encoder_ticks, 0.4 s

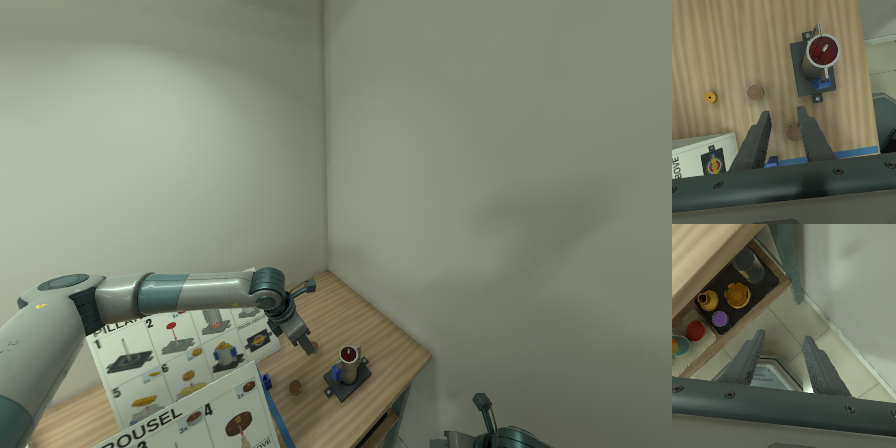R joints 16 59 -59 132 -153 69 76, 407 -259 782, 34 16 -93, -11 -97 -21, 56. L joints 78 41 -91 120 -111 72 31, 554 117 957, 19 -22 -96, -76 -65 0, 38. Torso joints 792. Base. Camera 146 5 1547, 89 5 -45, 6 -100 0
2232,2717,1380,3547,309,2827,2914,56,2933,2519,1010,3409,782,2863,2400,38,792,0,0,2048

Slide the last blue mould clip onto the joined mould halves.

2233,2718,1380,3549,310,2829,2915,56,2884,2682,998,3428,780,2787,2246,38,791,0,0,2048
